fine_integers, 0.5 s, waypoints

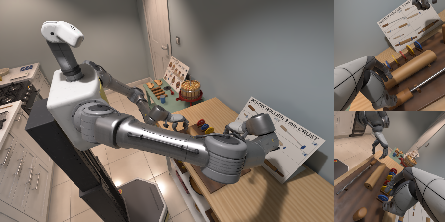R 641 -297 1062, 0 0 -100, 0 100 0, 22, tips 15 32 134, 26 70 135, 7 70 135, -11 44 71. L 497 -13 967, 11 -6 -99, -99 0 -11, 44, tips 14 -21 134, 25 -81 136, 6 -81 135, -11 -82 131. Base. Camera 165 -694 1752, 27 73 -63, 90 -42 -10
64085,-29693,106239,-44,-31415,34,2157,1549,3186,13397,2555,6968,13506,656,6958,13540,-1077,4352,7138,49720,-1305,96673,-21868,21917,-1861,4437,1373,-2089,13378,2475,-8148,13562,634,-8145,13513,-1118,-8179,13134,0,0,0

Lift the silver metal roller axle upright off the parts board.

64062,-29725,106239,-45,-31415,57,2141,1531,3171,13398,2555,6988,13511,635,6989,13505,-1079,4361,7191,50081,-1650,93234,-21878,21886,-1933,4453,1338,-2076,13377,2474,-8160,13564,634,-8194,13514,-1123,-8225,13131,6,-2,-1
